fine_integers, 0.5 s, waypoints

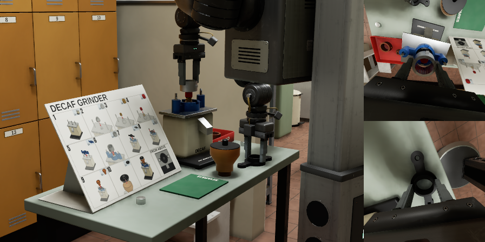R 336 -176 24, 0 0 -100, -100 -3 0, 53. L 522 -44 269, 0 0 -100, -17 99 0, 58. Base. Camera -814 1095 510, 75 -62 -21, -64 -77 0
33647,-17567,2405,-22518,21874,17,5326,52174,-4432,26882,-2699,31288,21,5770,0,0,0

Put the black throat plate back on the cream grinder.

33621,-17556,2443,-22513,21862,2,4739,52180,-4392,25712,-2699,31290,17,5177,7,-1,1
